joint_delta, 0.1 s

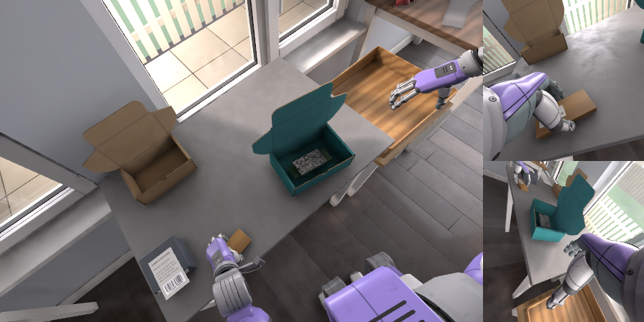R joints 54 75 -17 110 100 -70 -33, 451 -307 163, 0 0 -100, 56 83 0, 96, tips 15 -13 123, 21 105 124, 4 106 125, -13 107 121. L joints 0 34 28 130 39 -69 27, 372 362 17, 7 -20 -98, -95 -33 0, 50, tips 16 -14 124, 21 -78 125, 4 -78 125, -12 -78 121. Torso joints 387. Base. Camera 229 276 795, 45 -8 -89, -44 -89 -14

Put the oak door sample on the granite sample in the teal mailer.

R500500500500500500500499t500501501i500501500m500500500r500500500 L502505505504506492503485t501477496i500514498m500507499r500503499
